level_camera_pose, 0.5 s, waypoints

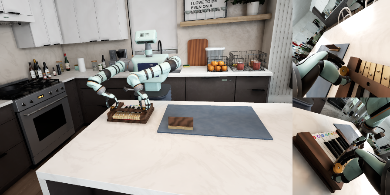R -267 452 1181, 1 100 0, 99 -1 -13, 37, tips 13 14 105, 20 64 105, 5 65 105. L -48 452 1121, -1 100 0, -71 0 70, 37, tips 12 -14 105, 20 -64 105, 6 -65 105. Base. Camera 1450, -3 33 95, 100 8 0
R433613545501600500599499487037t500500500i500500500m500500500 L488613530499600500429500570037t500500500i500500500m500500500 B500500500

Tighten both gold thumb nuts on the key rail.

R433613546500600500599500489034t500503500i500498500m500497500 L488613530500600500427500569033t500496500i500503500m500503500
